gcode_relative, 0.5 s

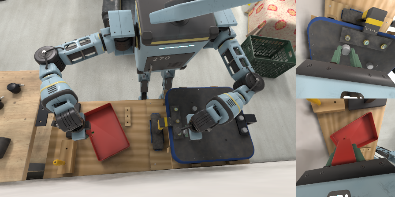R 413 -485 1035, 0 0 -100, -100 -3 0, 42. L 494 15 1030, 1 -1 -100, -99 11 -1, 27. Base. Camera 617 -271 1836, -38 14 -91, 17 98 7

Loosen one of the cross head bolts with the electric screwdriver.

T1 G91 G1 X-14.6 Y107.8 Z35.3 A0.1 B-0.3 C4.5 S32.0
T2 G91 G1 X8.3 Y77.4 Z-24.3 A0.0 B0.0 C0.0 S0.5
